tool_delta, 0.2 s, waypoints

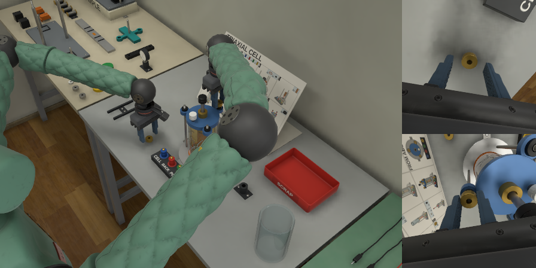R 54 922 1076, 0 100 0, -72 0 -69, 27. L -202 1118 1117, 0 100 0, -70 0 -71, 53. Base. Camera 1151, 0 71 71, 100 1 0

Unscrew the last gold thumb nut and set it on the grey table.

R500500501500500479473 L502501464500500511500
